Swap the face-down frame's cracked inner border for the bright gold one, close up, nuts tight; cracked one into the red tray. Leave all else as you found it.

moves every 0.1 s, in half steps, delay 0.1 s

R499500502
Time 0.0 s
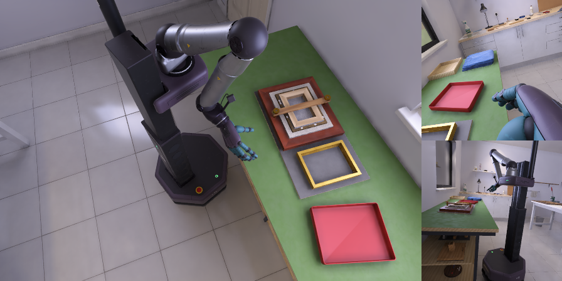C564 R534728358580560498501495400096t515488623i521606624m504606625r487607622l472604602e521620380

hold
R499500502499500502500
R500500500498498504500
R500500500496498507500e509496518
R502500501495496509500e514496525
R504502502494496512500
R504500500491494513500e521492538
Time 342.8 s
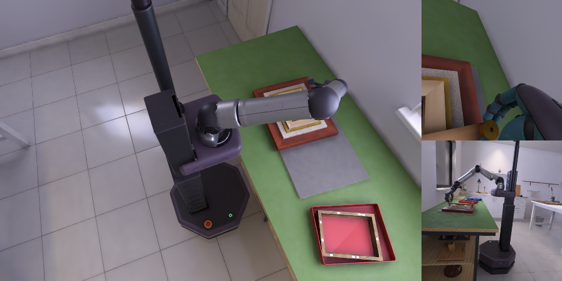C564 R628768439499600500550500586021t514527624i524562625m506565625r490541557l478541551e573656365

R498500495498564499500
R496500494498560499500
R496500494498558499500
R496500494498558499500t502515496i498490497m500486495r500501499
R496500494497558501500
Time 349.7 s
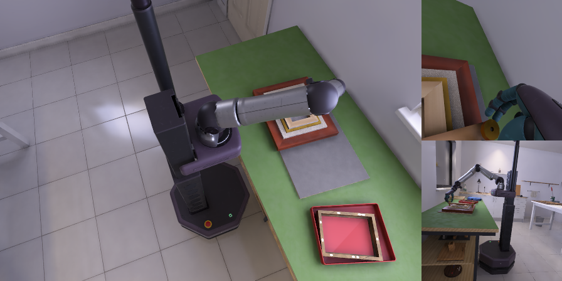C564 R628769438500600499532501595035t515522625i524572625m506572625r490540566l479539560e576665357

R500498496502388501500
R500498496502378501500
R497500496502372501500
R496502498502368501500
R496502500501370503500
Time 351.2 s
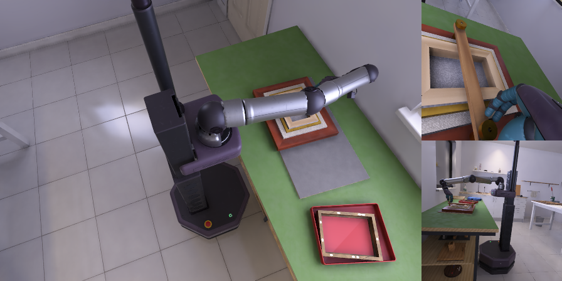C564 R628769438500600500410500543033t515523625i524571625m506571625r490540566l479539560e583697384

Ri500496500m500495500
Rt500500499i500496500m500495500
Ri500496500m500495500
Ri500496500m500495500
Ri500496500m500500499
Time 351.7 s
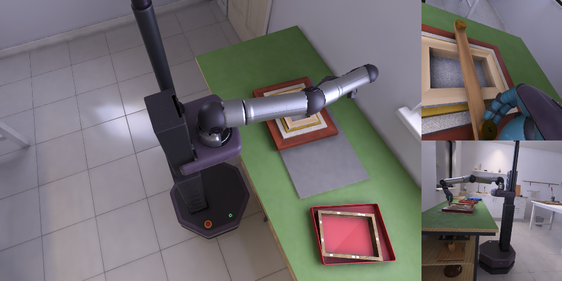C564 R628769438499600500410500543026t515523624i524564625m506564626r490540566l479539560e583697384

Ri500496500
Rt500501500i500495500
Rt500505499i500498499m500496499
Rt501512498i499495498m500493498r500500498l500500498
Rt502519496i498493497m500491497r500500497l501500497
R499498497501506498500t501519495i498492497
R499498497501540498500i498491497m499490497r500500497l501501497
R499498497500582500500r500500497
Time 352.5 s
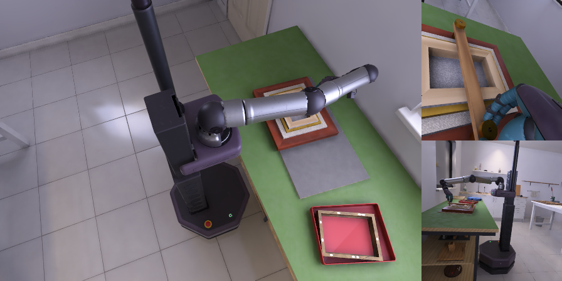C564 R628769438500600500413500549022t515525624i523562625m506563625r490540563l479539557e583696381

R499498497500614500500l500500498
R499498497500628500500r500500497l500500498
R497498496500634500500
R497498496502634501500r500501497l500501498
R497500496503628499500
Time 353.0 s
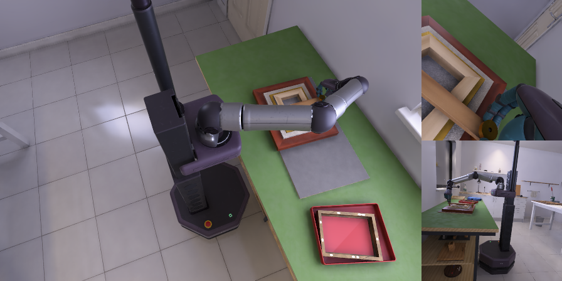C564 R628769438500600499484501599022t514526624i523562625m506563625r490540558l479540553e581679355

R496500496501616498500
R496500496501602498500t503517496m500489496r499501499l500501498
R496500496500588500500
R496500494500576500500
R496500494500568500500m500488495r500501499
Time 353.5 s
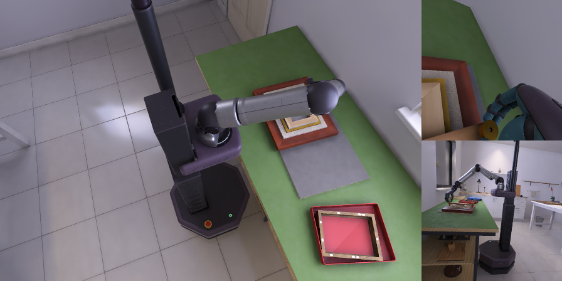C564 R628769439500600500555500583022t513526624i523562625m506564626r490542557l478542551e573656365

R495500493498564499500
R494502495498562499500
R494500495497560501500
R494500495497558501500
R494502495497556501500
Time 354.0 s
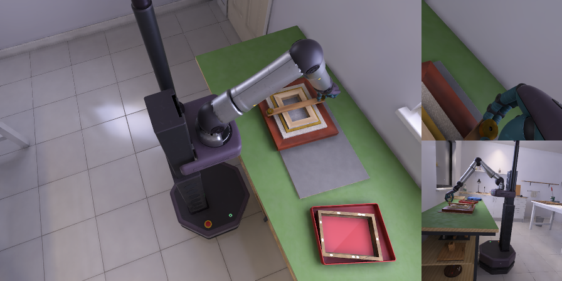C564 R628769438500600501586500551022t514527624i523563625m506565626r490542556l478542551e562645393

R494502495497556501500
R494502495497554501500
R494502495497554501500
R494502495497554501500t503515496i498488497m499486495r500501500
R493500496497554501500
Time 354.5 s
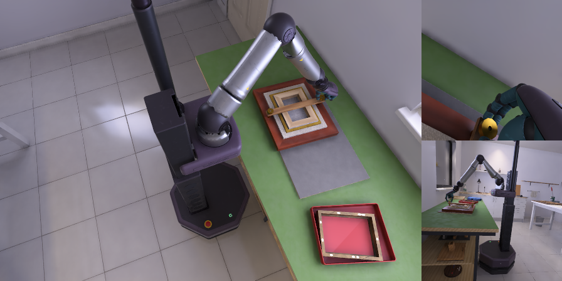C564 R629769438500600501599500513022t516527624i524564626m506564626r490543556l478542551e546649422

R495500497498556499500
R495500497498558499500t500515496i498487496m500488495
R494500499499564502500
R494500499499572502500
R494500499499590502500
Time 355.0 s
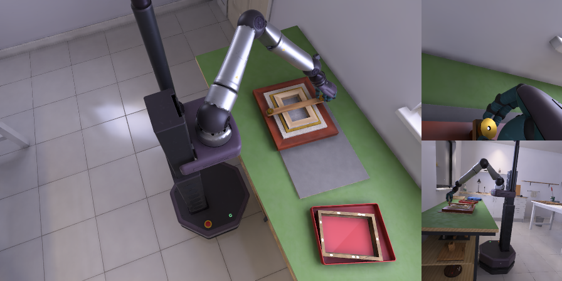C564 R629769438500600501595501468021t517527624i524564626m505563625r490543556l478542551e528667444

R493500501497608501500t498515495
R495500502497622501500
R495500502497630501500
R493500501497632501500
R493500501497630501500
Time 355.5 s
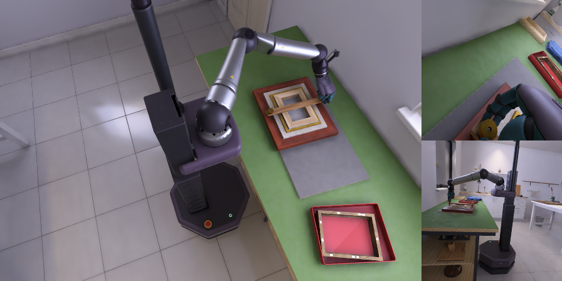C564 R629769438501600501535501406021t514526624i524562626m505563625r490543556l478542551e532691449

R493500501498626504500
R493500501501614503500
R496498500501578503500
hold
R495498502t502517496i498491497
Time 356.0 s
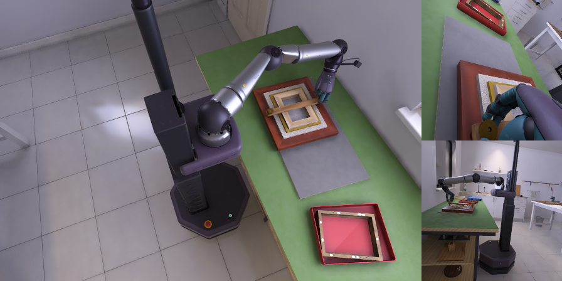C564 R629769438501600499465500406021t514526624i524562625m505562625r490543556l478542551e554698435

hold
hold
R496498500502500501500
hold
R499498497500500500500
hold
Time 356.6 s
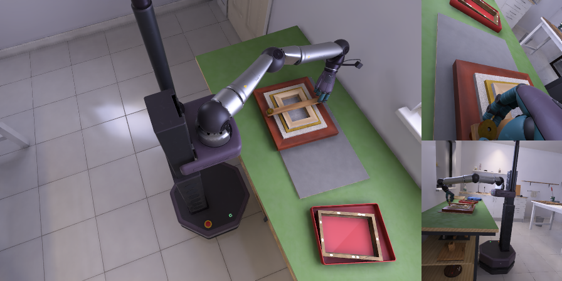C564 R628769438500600499463500407022t515525624i524562625m505562625r490543556l478542551e555699434

hold
hold
R496498500502494501500t500510497i499494498m500494497
R495500502502482501500t500502500i500499500m500499500
R496500503502452501500t500498500i500502500m500502500
R496500503502418501500t500496500i500504500m500504500
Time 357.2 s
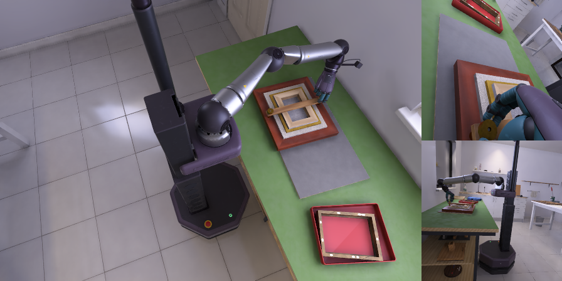C564 R628769438500600500469500405024t516524624i524563626m505563625r490543556l478542551e551697437

R497498501502390501500t499494500i499508500m500509500r500499501l500499501
R498498499501374498500t499497500i499507499m501509499r500500503e373454570
R497496496499368497500t499500500i500506499r500498506l501498505
R496496494497368496500t500502500i500502500m501502500r500499504l501499504
R496494494497372496500i500499500m500499500r500497504l501498504
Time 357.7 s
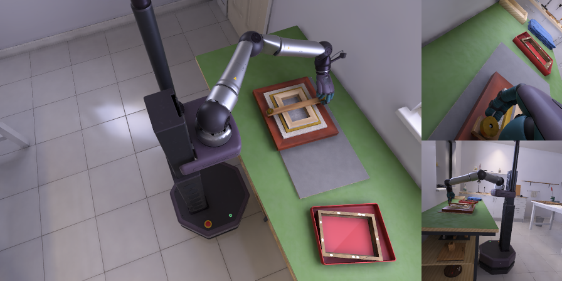C564 R628769439499600502549502413038t515520624i523573625m506573625r490542560l478540554e528686450

R496496496499378497500i500498500r500498503l500500504
R497498496499394497500m500499500r500499503l500500504
R497498496499410497500l500500502
R497498496499424497500r500500502l500500501
R496496498501434498500r500501501
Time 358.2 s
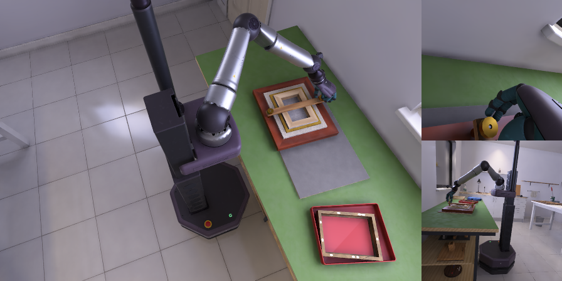C564 R628769438499600500597501475035t515522624i523572625m506572625r490540565l478539559e532662440

R496496498501440498500
R498496499501444498500
R498496499501446498500
R499498497503446499500
R499498497502446501500
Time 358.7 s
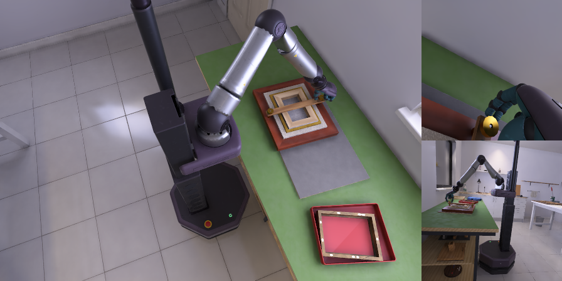C564 R628769438500600499598500518035t515522624i524572625m506572625r490541566l478539559e549647417

R499496497502446501500
R499496497502446501500
R501496498503444499500
R499498497503444499500
R499498497503444499500
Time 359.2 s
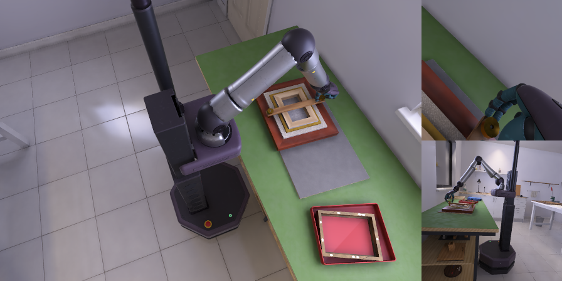C564 R628769438500600499583501556035t515522624i524572625m506572625r490541566l478539559e565647388

R499498497502442501500
R499498497502440501500
R502498496502436501500
R500498496502432501500
R500498496502422501500
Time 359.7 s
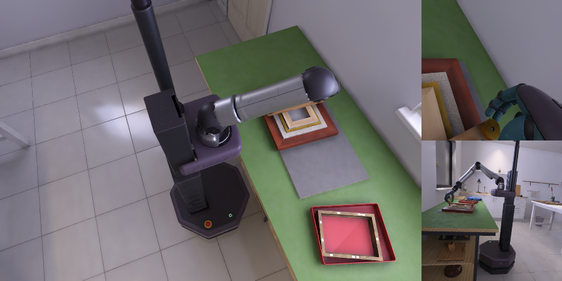C564 R628769439500600499550501586035t515522624i524572625m506572625r490541566l478539559e575660361

R500498496502410501500
R500498496502394501500
R499498497502380501500
R499500497501372503500
R496500498501370503500
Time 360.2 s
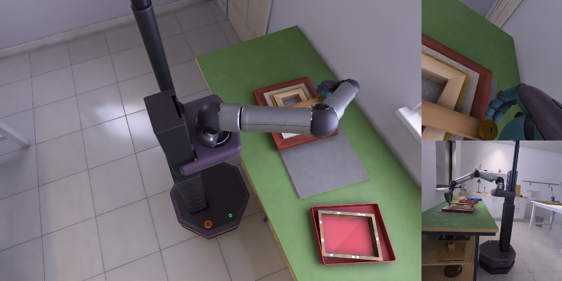C564 R628768438501600499479501598035t515522624i524572625m506572625r490541566l478539559e582685355

R496500500501370503500
R494500499501380503500
R493498501501416503500
R493498501499456502500
R494498499497484501500
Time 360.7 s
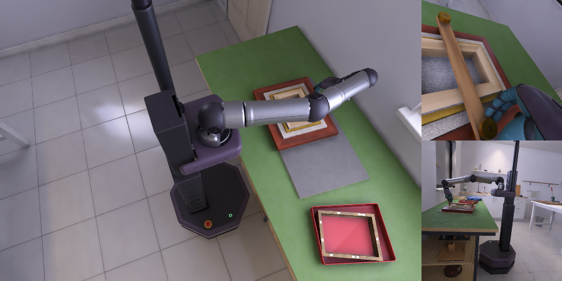C564 R628769438500600501414499551035t515522624i524572625m506572625r490541566l478539559e583697379

hold
hold
R498498499
hold
hold
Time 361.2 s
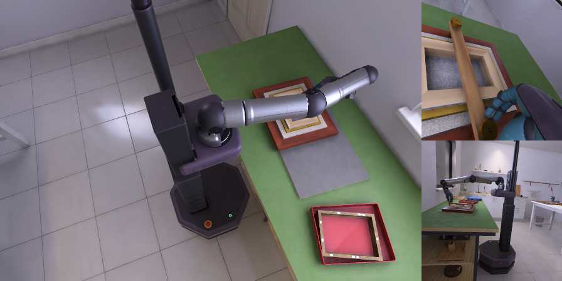C564 R628769438500600500412500548035t515522624i524572625m506572625r490541566l478539559e583697381

Rt500504500i500496500m500496500
hold
Rt500504500i500496500m500496500
Rt500499500i500496500m500496500
Ri500496500m500496500
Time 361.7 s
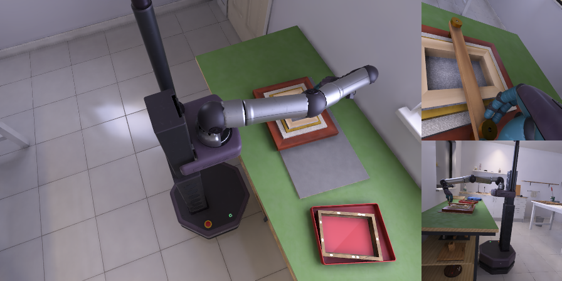C564 R628769438500600500412500548028t515524624i524567625m506567625r490541566l478539559e583697381

Ri500496500m500496500
Ri500496500m500496500
Ri500496500m500496500
Ri500495500m500501500
Rt500506499i500499499m500498499
Rt501513498i499496499m500495498r500500498l501500498
Rt501514497i499495498m500494498r500500497
R498500499500522500500i499494498l501501497
